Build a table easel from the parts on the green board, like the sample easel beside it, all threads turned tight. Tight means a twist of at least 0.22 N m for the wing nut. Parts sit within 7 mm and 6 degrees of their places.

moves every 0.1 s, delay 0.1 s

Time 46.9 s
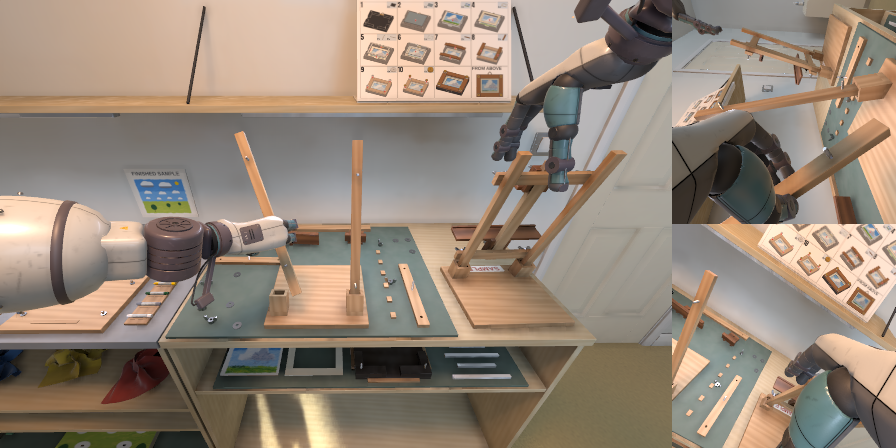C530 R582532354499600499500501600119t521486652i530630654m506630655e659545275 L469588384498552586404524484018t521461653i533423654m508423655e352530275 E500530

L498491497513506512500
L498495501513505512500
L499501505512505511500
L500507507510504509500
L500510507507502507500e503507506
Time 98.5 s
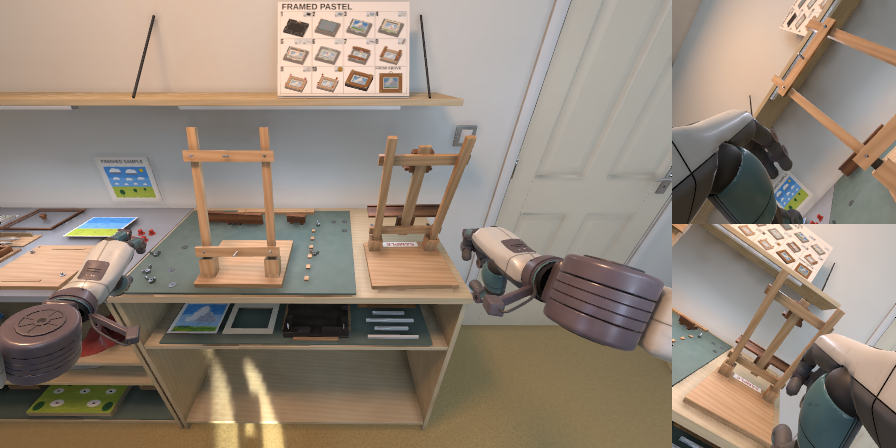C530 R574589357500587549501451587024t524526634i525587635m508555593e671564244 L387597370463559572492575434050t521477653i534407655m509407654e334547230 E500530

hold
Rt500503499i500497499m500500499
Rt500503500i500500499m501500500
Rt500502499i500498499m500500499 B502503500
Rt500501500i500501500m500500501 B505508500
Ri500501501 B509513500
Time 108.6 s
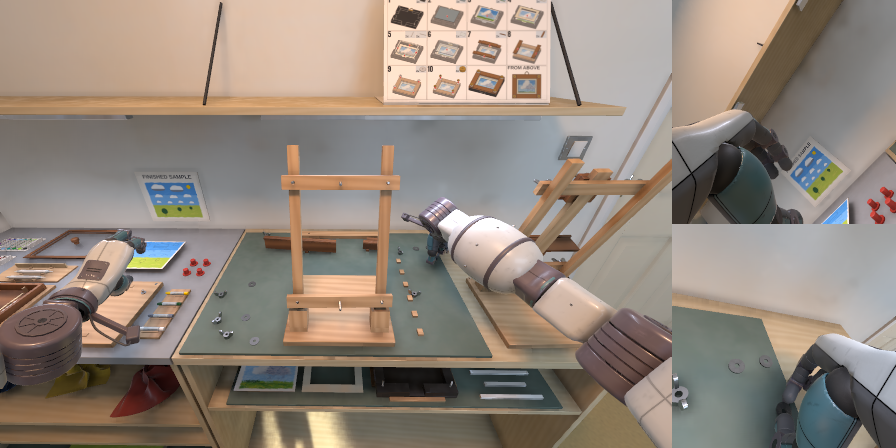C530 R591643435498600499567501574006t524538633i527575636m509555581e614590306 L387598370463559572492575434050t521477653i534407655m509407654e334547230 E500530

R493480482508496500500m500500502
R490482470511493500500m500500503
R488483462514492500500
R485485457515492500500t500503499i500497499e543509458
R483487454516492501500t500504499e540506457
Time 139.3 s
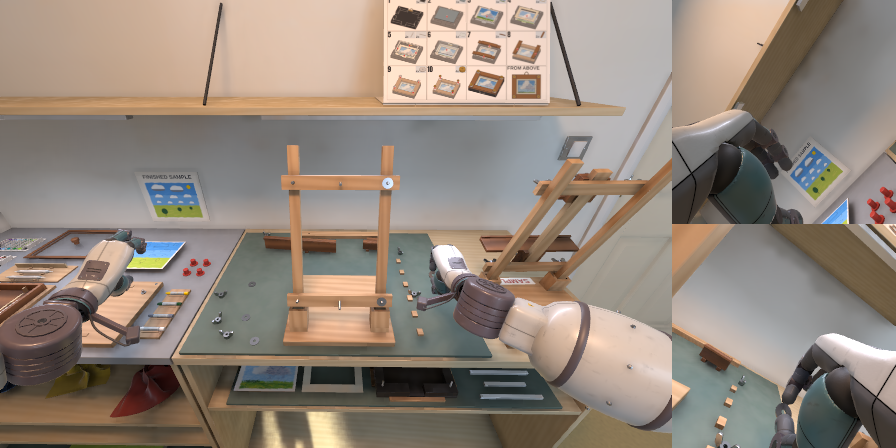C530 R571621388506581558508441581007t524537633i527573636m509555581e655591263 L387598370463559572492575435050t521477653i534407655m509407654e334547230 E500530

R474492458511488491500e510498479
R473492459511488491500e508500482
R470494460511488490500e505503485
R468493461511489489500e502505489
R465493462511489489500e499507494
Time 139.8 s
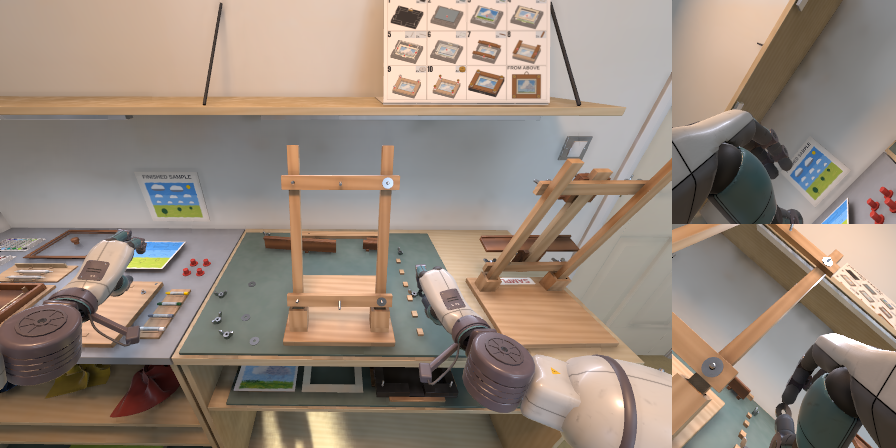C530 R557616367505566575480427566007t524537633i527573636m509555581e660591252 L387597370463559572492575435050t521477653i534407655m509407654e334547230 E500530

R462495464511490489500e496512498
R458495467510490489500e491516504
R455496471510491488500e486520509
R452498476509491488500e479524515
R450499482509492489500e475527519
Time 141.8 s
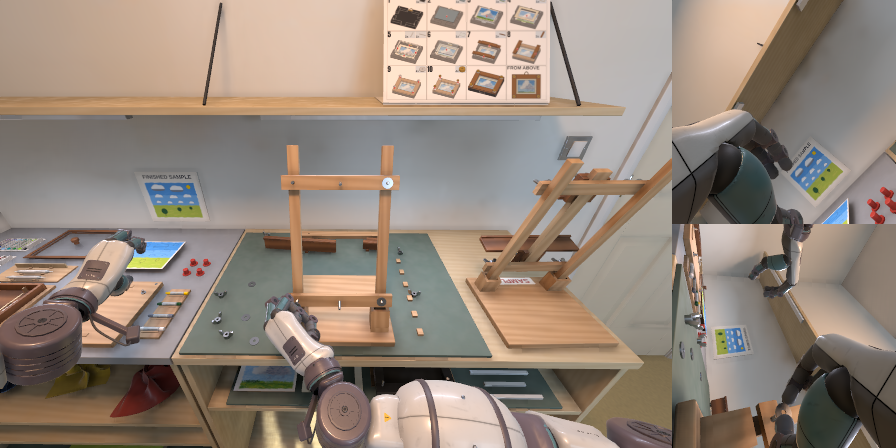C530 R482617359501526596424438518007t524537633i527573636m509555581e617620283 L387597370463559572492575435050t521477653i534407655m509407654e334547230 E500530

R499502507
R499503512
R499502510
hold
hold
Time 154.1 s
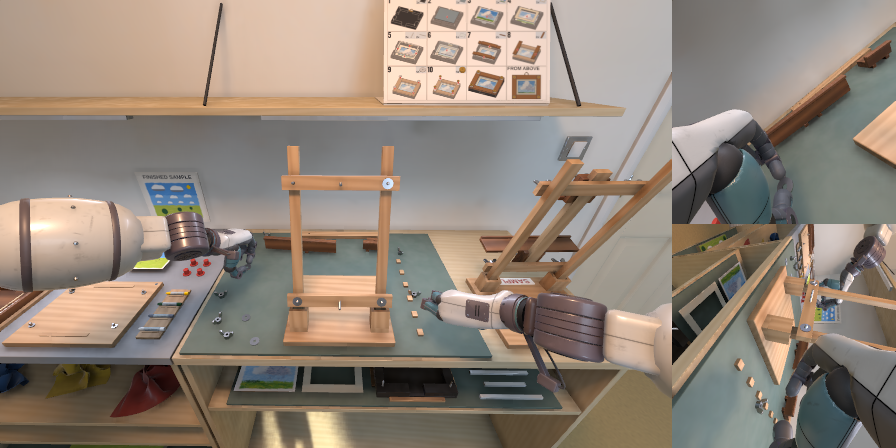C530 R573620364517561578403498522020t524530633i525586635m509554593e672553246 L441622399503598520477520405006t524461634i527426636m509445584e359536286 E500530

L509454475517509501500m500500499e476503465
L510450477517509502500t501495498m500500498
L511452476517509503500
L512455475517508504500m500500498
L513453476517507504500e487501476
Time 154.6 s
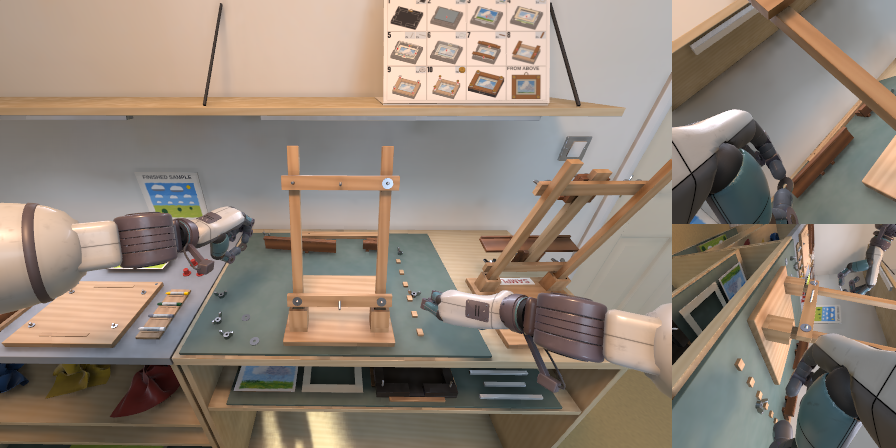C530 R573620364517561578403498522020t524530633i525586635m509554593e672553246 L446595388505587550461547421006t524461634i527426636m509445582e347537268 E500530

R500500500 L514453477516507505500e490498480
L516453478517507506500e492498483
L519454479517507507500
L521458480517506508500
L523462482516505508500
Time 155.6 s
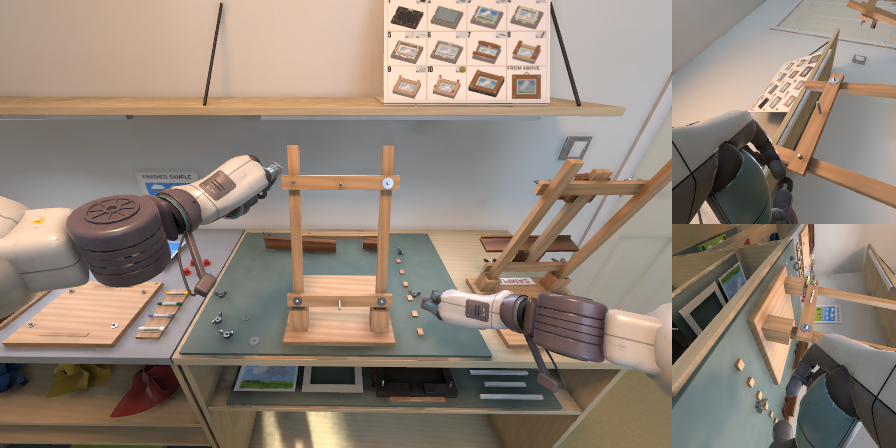C530 R573620364517561578403499523020t524530633i525586635m509554593e672553246 L470551370501543590432566469006t524461633i527426636m509445581e345534264 E500530

L533496508513503508500t501496499
L522501512509502506500m500500501e514503524
L511503513506501504500t501497499i500503499m500500502e509502515
L503502508m500500503e505502507
L501501502e501501502
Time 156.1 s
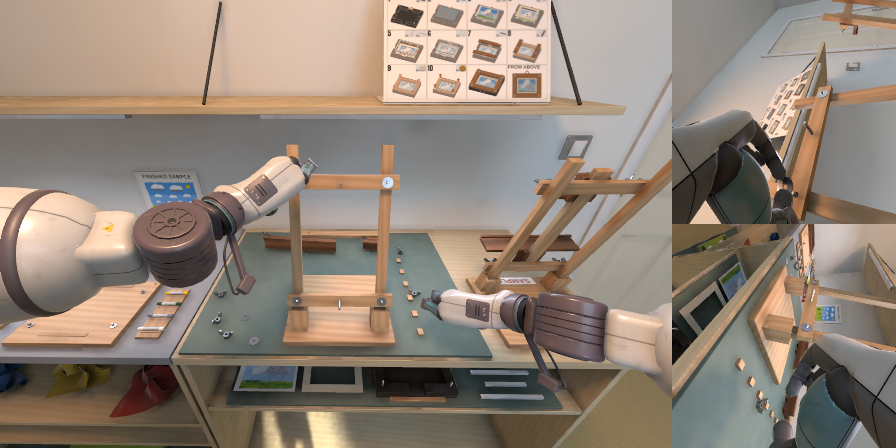C530 R573620364517561577403498523020t524530633i525586635m509554593e672553246 L482549375500527596423562483006t524461634i527426636m509445583e353535278 E500530

Le500499500
hold
L500500502
L499502508
L498502513
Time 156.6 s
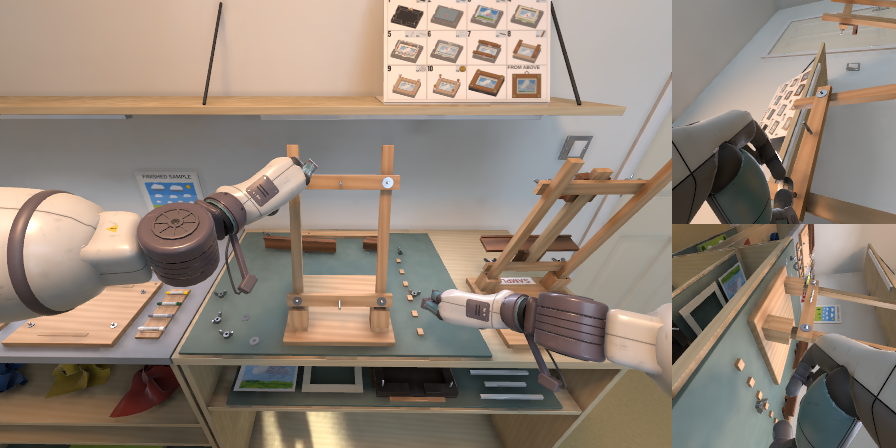C530 R573620364517561578403498523020t524530633i525586635m509554593e672553246 L483549376500527596423562483006t525461634i527426636m509445584e354535278 E500530

L498502510
hold
hold
hold
L499500500
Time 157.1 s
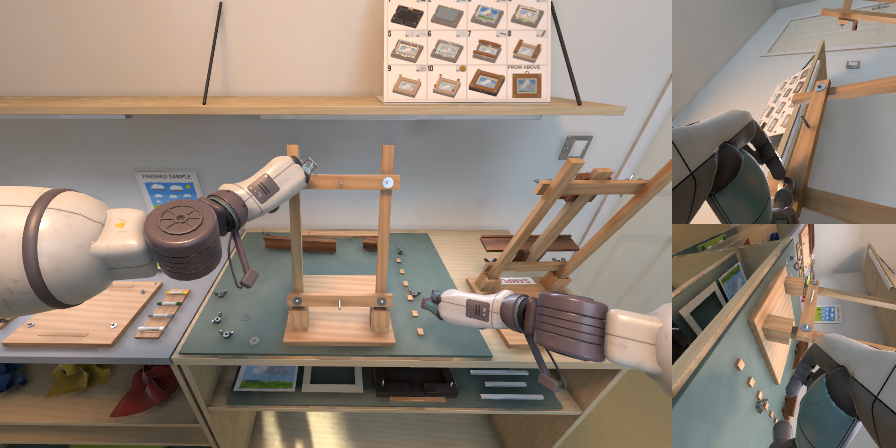C530 R573620364517561578403498523020t524530633i525586635m509554593e672553246 L482550379500527596423562483006t525461634i527426636m509445584e354535279 E500530

hold
L499501502
L500501503
L500501504
L500501503
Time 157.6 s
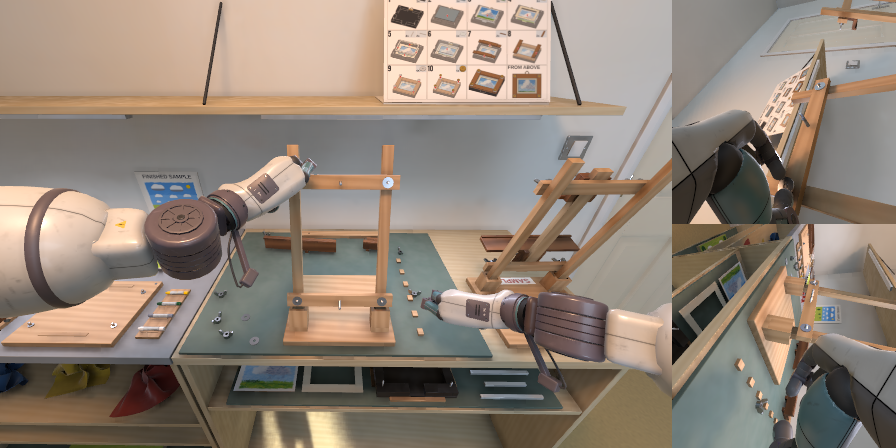C530 R573620364517561578403498523020t524530633i525586635m509554593e672553246 L482550380500527596423562483006t525461634i527426636m509445584e354536279 E500530

L500501502
hold
hold
hold
L500501502
L500501505
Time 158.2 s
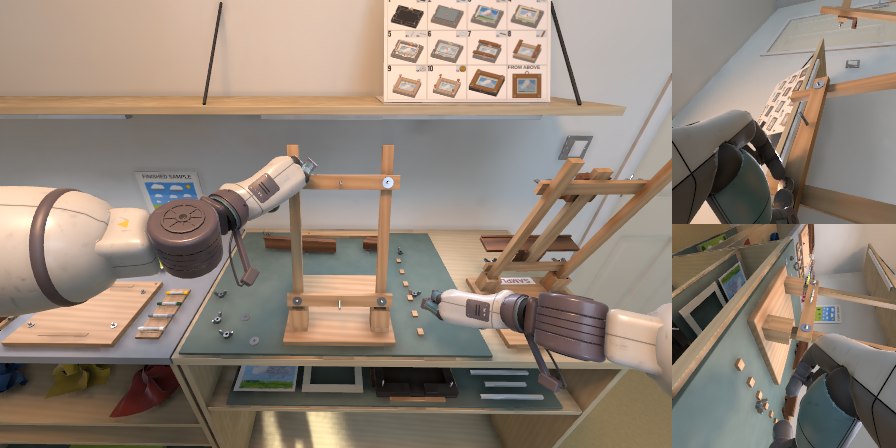C530 R573620364517561578403498523020t524530633i525586635m509554593e672553246 L482550380500527596423562483006t525461634i527426636m509445584e355536280 E500530

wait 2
L500500500
hold
Lt500498499
Lt500499500i500501500
Lt500501500i500499500
hold
L500499497t500502500i500498500
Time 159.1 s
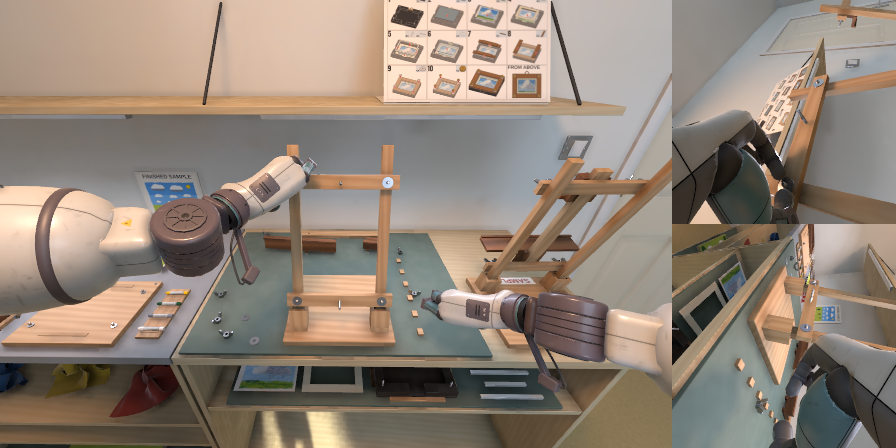C530 R573620364517561578403498523020t524530633i525586635m509554593e672553246 L482551382500527596423562483006t525461634i527426636m509445584e355536280 E500530

L500496486e496494494
L500493476t500503500i499495500m500500503e493494490
L500495481t500506499i499492499m500501505e494496492
L500499492500501500500t500509501i499490499m500501506
Lt499505500m500500505
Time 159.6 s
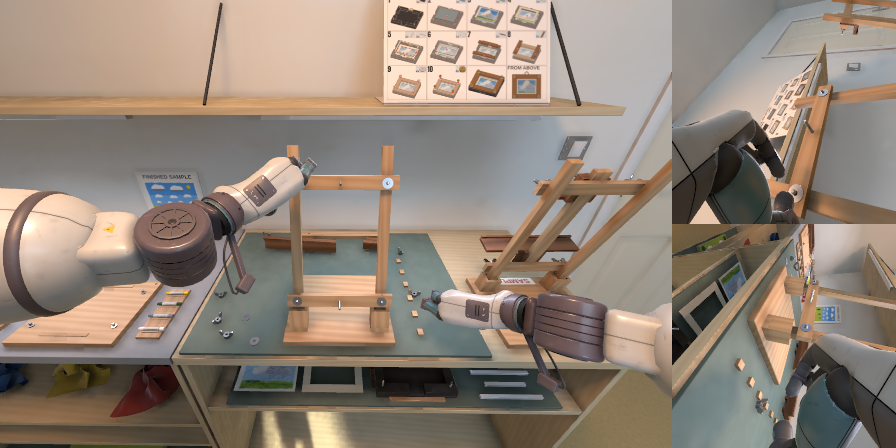C530 R573620364517561578403498522020t524530633i525586635m509554593e672553246 L482549375501527596423562483014t525467633i526419635m509446588e353535278 E500530

L500502502500500500500
Lt500499499m500500502
L499500499t500498499i500502500
L492500493496500497500i500501500
L482502489492499494500t501492498i501507498m500500498
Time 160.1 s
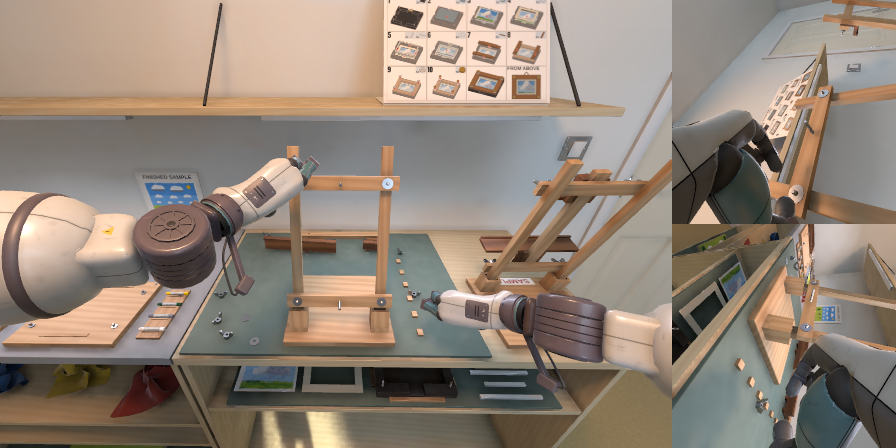C530 R573621364517561577403498522020t524530633i525586635m509554593e672553246 L481549375501526596423562484019t524470633i525414635m509446592e353536277 E500530

L470504488488498492500t500498500i500502500m499500500
L462508491486497490500t500497499i500504499m500500499e478500462
L460514496485496489500t500492498i501508498m500500497e480501463
L462521502484495490500t500501501i500499501m500500501e487503471
L466527507484494491500e491504479
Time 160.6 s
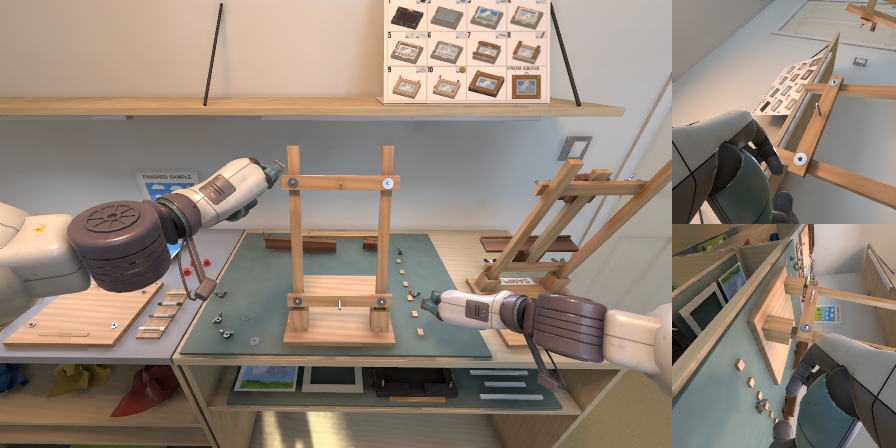C530 R573620364517561578403498522020t524530633i525586635m509554593e672553246 L466554370503546589435568467010t524464632i526420634m509446591e344536261 E500530

L468531509484493491500e493504484
L470536510484492491500e496505490
L471536511485491492500e497503494
L473537512485490493500
L473539513484490493500
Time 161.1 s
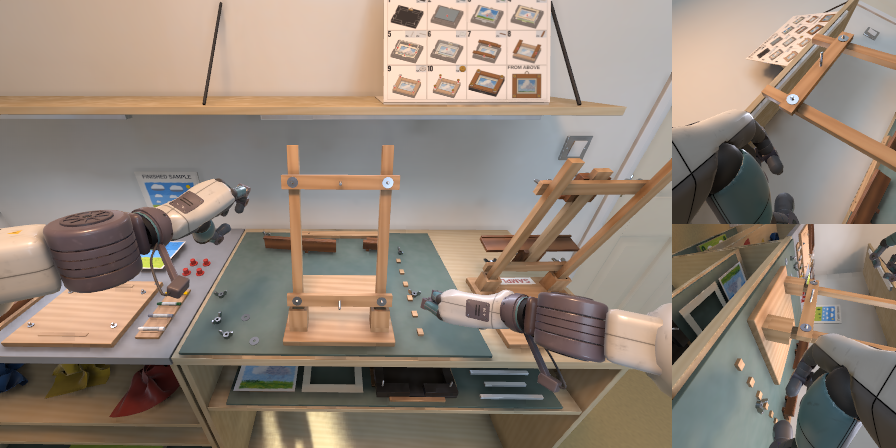C530 R573620364517561578403498523020t524530633i525586635m509554593e672553246 L449571373502569572452564440014t524466633i526417635m508446593e340538253 E500530

L475539514485490494500
L475539514485489495500
L476539514485489495500e505497511
L477538514485489495500
L479537515486488495500
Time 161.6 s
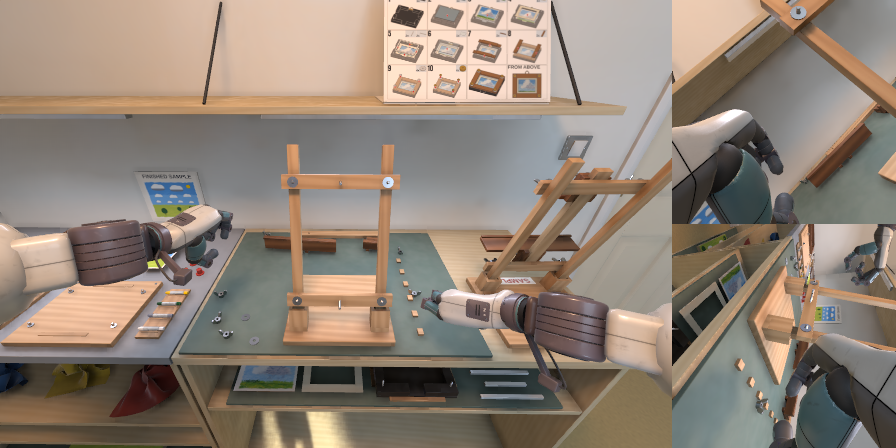C530 R573620364517561578403499523020t524530633i525586635m509554593e672553246 L435594380499587550473548417014t524466633i526417635m508446593e341540256 E500530

L479541514485488496500
L480537516485488497500
L481536516485488497500e512496524
L482538515486487497500
L484537514486488497500
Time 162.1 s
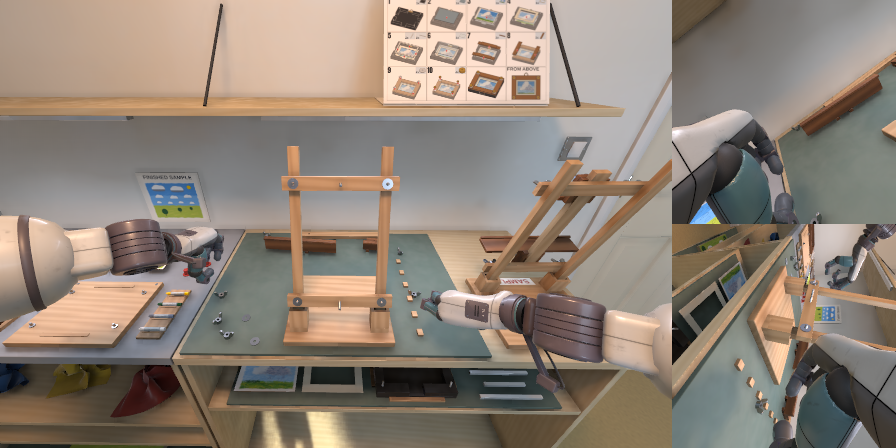C530 R573620364517561578403499523020t524530633i525586635m509554593e672553246 L424615387498597524495524403014t524466633i526417635m508446593e346540266 E500530

L487537512487489498500
L490536510488490499500e516503525
L495531506491492500500e514503521
L498520504495495500500e509503513
L499512500497498500500
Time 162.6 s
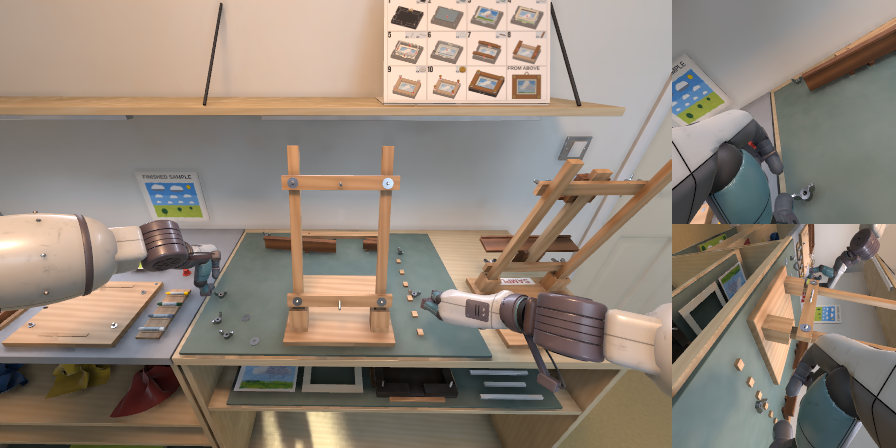C530 R573620364517561578403499523020t524530633i525586635m509554593e672553246 L418634392500600502515502401014t524466633i526417635m508446593e353541278 E500530

hold
L500499500
hold
hold
hold
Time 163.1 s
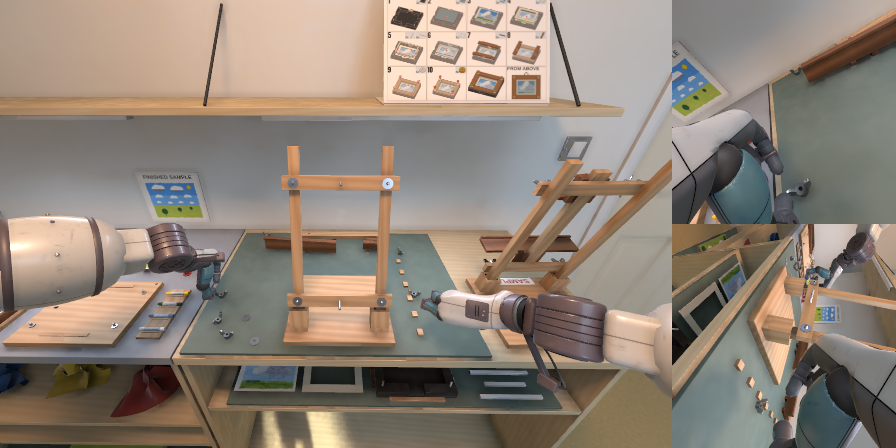C530 R573620364517561578403498522020t524530633i525586635m509554593e672553246 L418637392500600499517499401014t524466633i526417635m508446593e355542280 E500530

hold
L500500501
hold
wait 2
L505505500
L509510500
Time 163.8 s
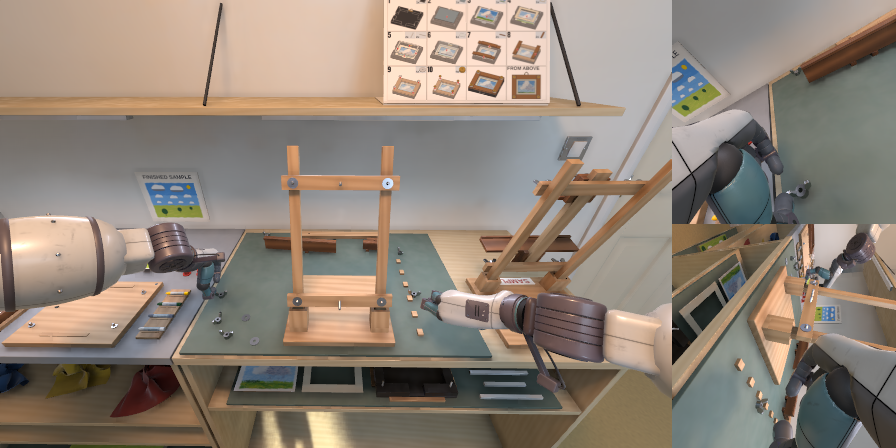C530 R573620364517561578403498523020t524530633i525586635m509554593e672553246 L418637392500600499517499401014t524466633i526417635m508446593e355542280 E500530

L508518500
L503523501
L500520500
L499510500e502502503
L500503500
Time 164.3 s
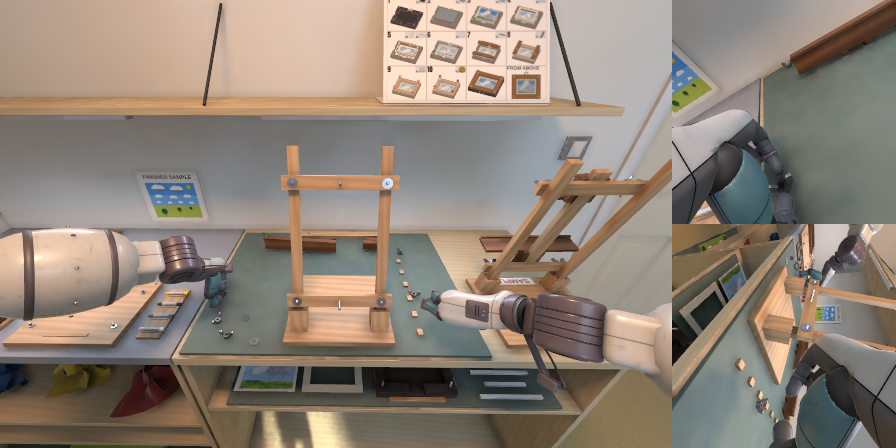C530 R573620364517561577403499523020t524530633i525586635m509554593e672553246 L420646392500600499517499401014t524466633i526417635m508446593e357546283 E500530

L500502499
hold
hold
Lt500498500i500501501
Lt500495500i500504501
hold
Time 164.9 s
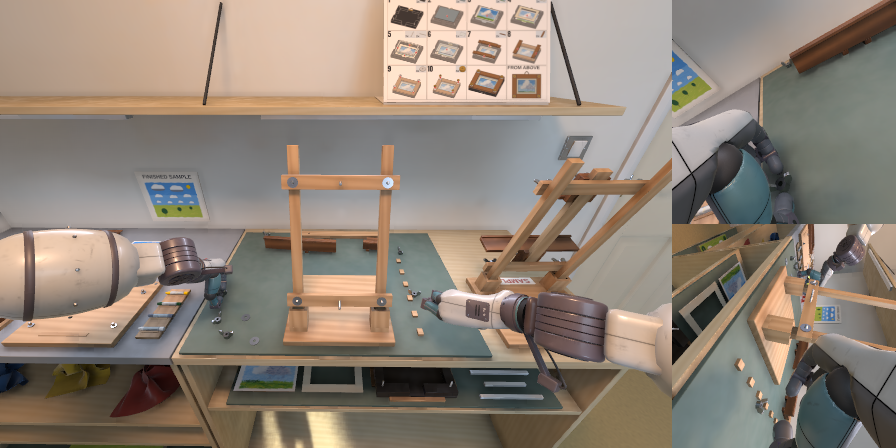C530 R573620364517561578403498523020t524530633i525586635m509554593e672553246 L420646392500600499517499401014t524466633i526418635m508446593e357546283 E500530

Li501505500
Li501505500
Li501505500
Lt499499500i500505500
Lt499497500i500505500
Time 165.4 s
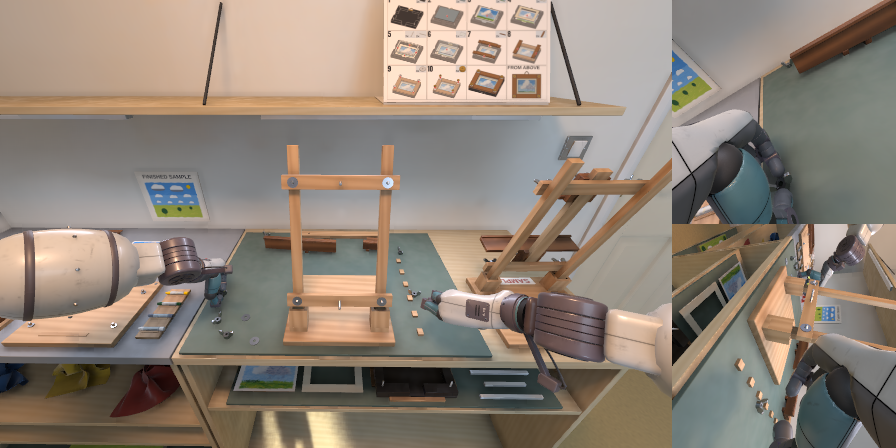C530 R573620364517561578403498523020t524530633i525586635m509554593e672553246 L420646392500600499517499401006t525461633i527423635m508446593e357546283 E500530

Lt500497500i500505501
Lt500501499i500500501
Lt500499499i500501499m500500499
Lt501497498i501502498m500500496
Lt501497499
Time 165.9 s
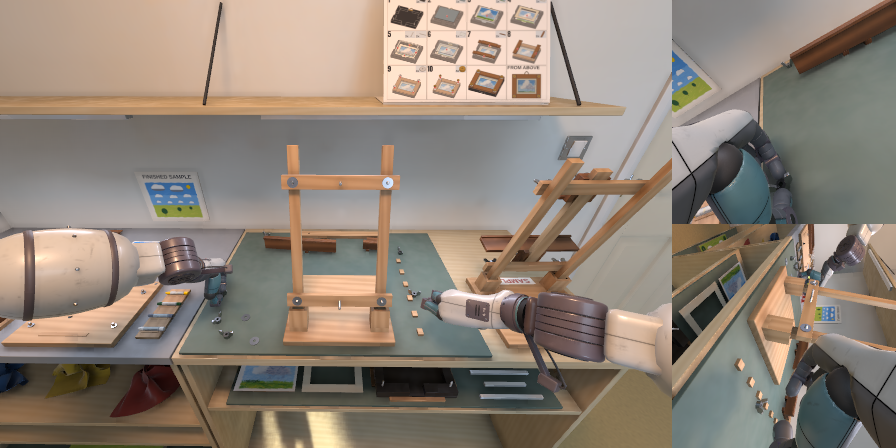C530 R573620364517561578403498523020t524530633i525586635m509554593e672553246 L420645392500600499517499401004t524461633i527426635m508446593e357546283 E500530

Lt501497499i501503499m500500496
Lm500500496
Lm500500496
Lm500500496
Lm500500496
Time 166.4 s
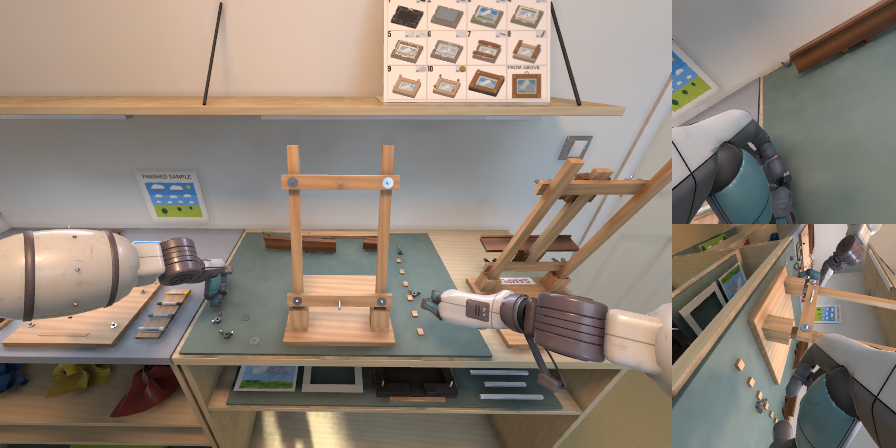C530 R573620364517561578403498523020t524530633i525586635m509554593e672553246 L420646392500600499517499401003t524459633i527427634m508446586e357546283 E500530

L500498500
L500494500m500499497
L500487500
L501481500501501499500
L504479501505505497500
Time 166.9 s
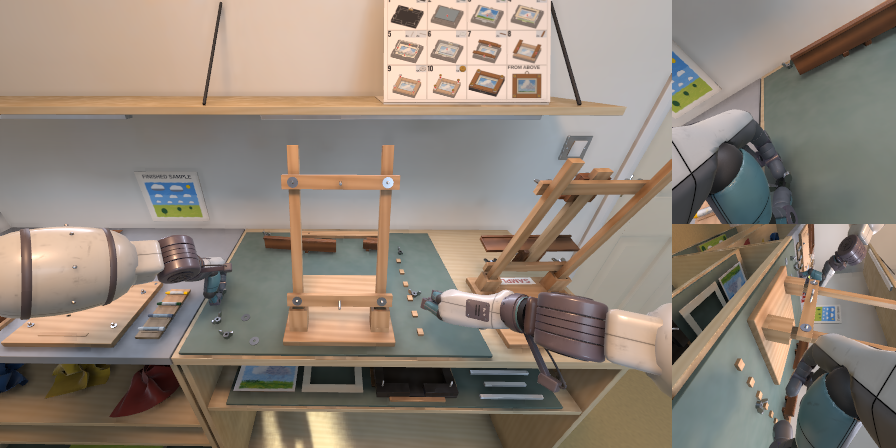C530 R573620364517561578403498523020t524530633i525586635m509554593e672553246 L420643392500600499517499401003t524459633i527427635m508445581e356545283 E500530

L507480502510510495500
L511485503513512493500e487503481
L513489504513511491500e489507483
L515491504513510490500e490511484
L517493501514510490500e490517483
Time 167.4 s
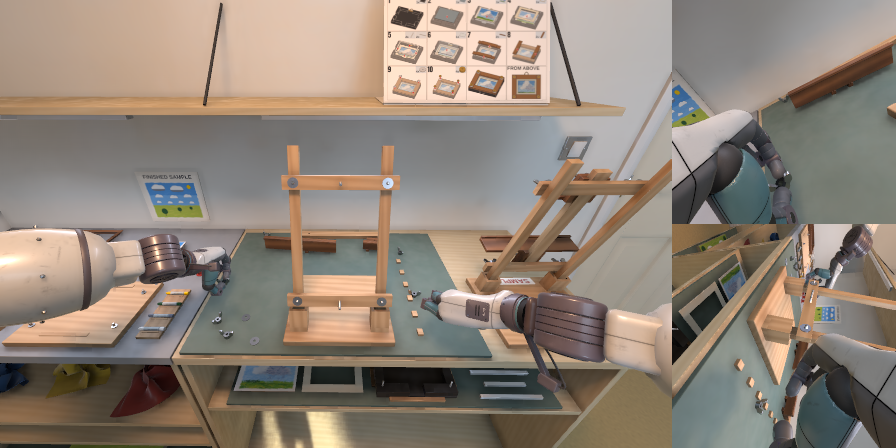C530 R573620364517561578403498522020t524530633i525586635m509554593e672553246 L425634394511598515502515401003t525459633i527427635m508445581e351546275 E500530

L518494495515509489500e488524478
L518494489515507488500e488530475
L517496485513504488500e490529476
L516496483512502489500e492528477
L516496482511502490500e493531476
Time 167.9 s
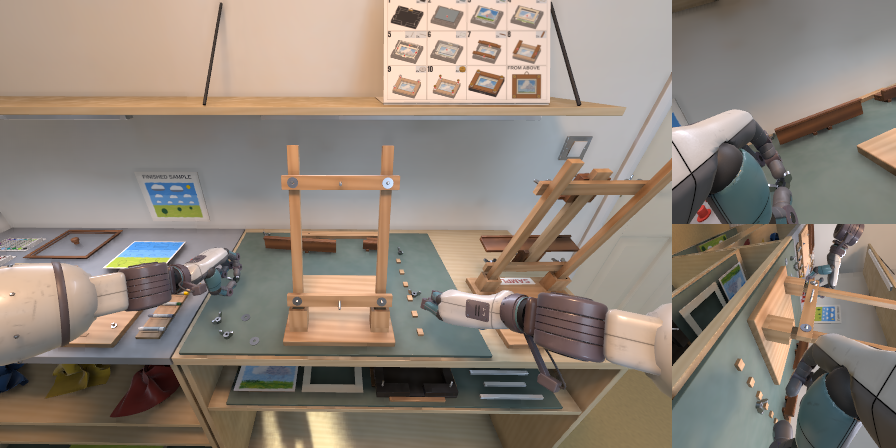C530 R573620364517561578403498522020t524530633i525586635m509554593e672553246 L435630392531588536494539408003t525459633i527427635m508445581e346557265 E500530

L516498480510500491500e495532477
L516497479510498491500
L518496477510498491500
L521496472511496490500
L524495468512493490500
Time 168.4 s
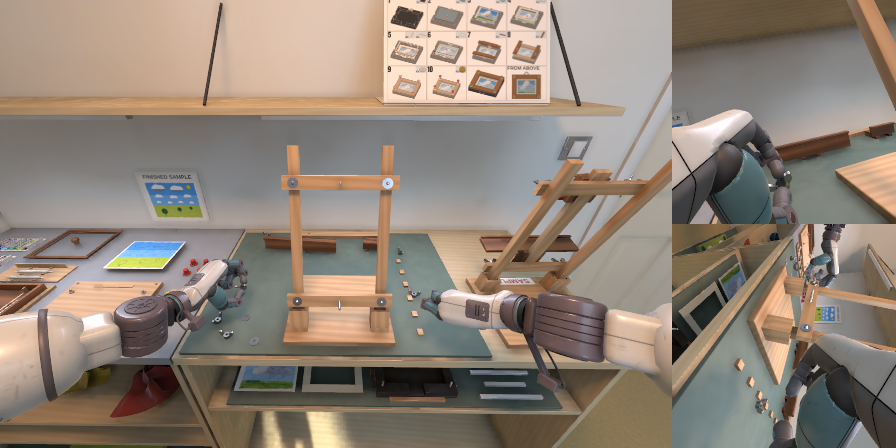C530 R573620364517561578403498522020t524530633i525586635m509554593e672553246 L445627382544574551502556417003t525459633i527427635m508445581e343572253 E500530

L528495465513490490500e506530490
L531493464513488491500e510532497
L534493465513486492500e516538504
L534493467512485494500e522544509
L534493470511484495500e530550514
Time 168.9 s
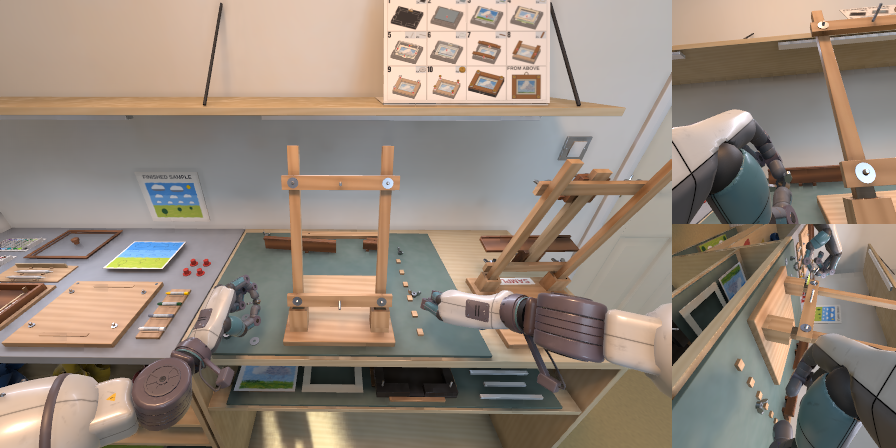C530 R573620364517561578403498522020t524530633i525586635m509554593e672553246 L459623365542553573526570434003t525459633i527427635m508445581e347588249 E500530

L534494472511483497500e537555516
L534494478511483498500e545557518
L534494484510483499500e551556519
L529497493509483500500e552549520
L523500502508484501500e549539519
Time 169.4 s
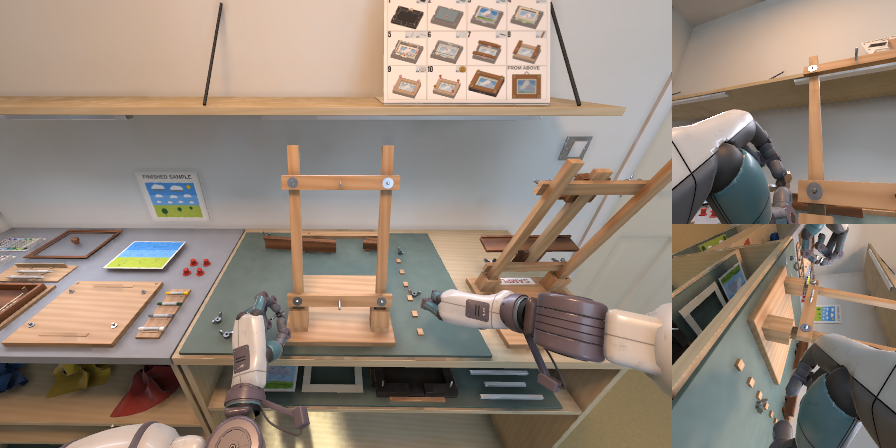C530 R573620364517561577403499523020t524530633i525586635m509554593e672553246 L475618353520536591545579459003t525459633i527427635m508445581e367615257 E500530

L515502510506488501500
L509504513504492501500
L503503510503495501500
L501501504
hold
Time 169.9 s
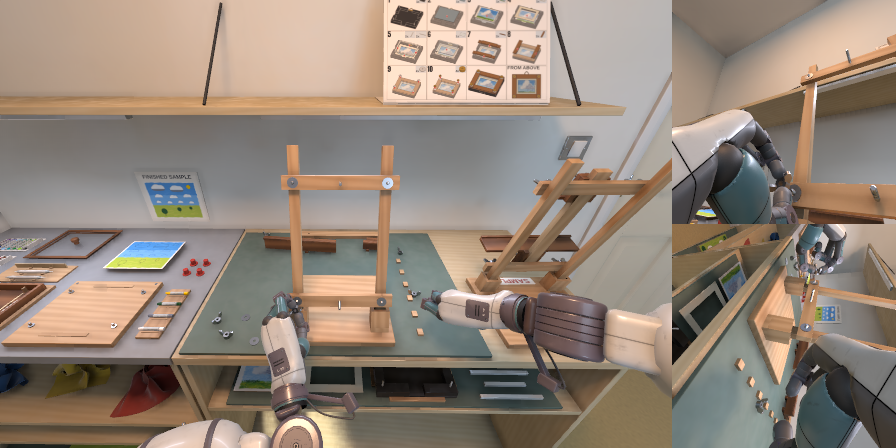C530 R573620364517561577403499523020t524530633i525586635m509554593e672553246 L481618357501527596550583476003t525459633i527427635m508445581e384628264 E500530

hold
L500501503
L499502508
L499503510
L499502509499501500500
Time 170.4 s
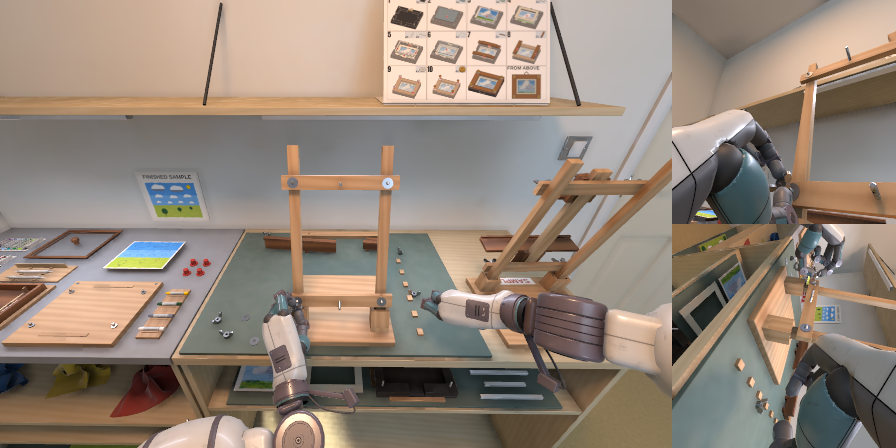C530 R573620364517561578403498523020t524530633i525586635m509554593e672553246 L481619359501526596550583477003t525459633i527427635m508445581e385628264 E500530

L500501505
hold
hold
hold
L500501500500499500500
L500501501
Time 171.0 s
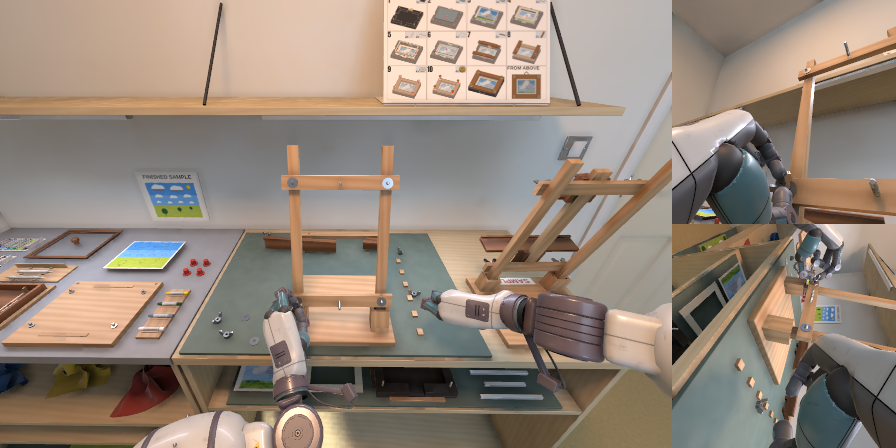C530 R573620364517561578403498523020t524530633i525586635m509554593e672553246 L481619361502527596550583476003t525459633i527427635m508445581e385627265 E500530

L500500502
Le499497503
L500499501
L501500501
hold
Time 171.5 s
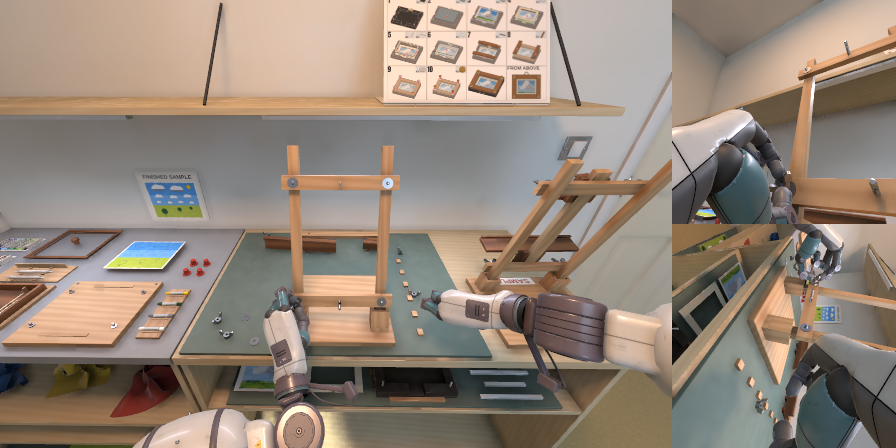C530 R573620364517561578403498523020t524530633i525586635m509554593e672553246 L481619361501527596550583476003t525459633i527427635m508445581e385627266 E500530

L501501500
L500501500
L499501500
hold
L499500501
